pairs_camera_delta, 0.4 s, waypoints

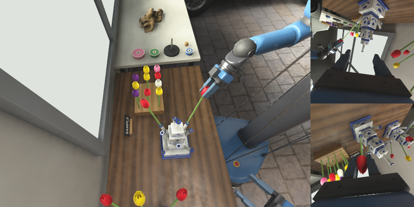R 223 -48 692, -52 71 47, 11 61 -79, 29. L 314 284 533, -63 -57 53, -75 61 -24, 67. Base. Camera 1618, -7 -48 -87

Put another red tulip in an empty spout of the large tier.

R: position x=-9 y=+29 z=+24 rotation rx=-0.6 ry=-0.4 rz=+0.3 grip=-2 | L: position x=+0 y=+0 z=+0 | base forward=+0 left=+0 turn_left=+0.0
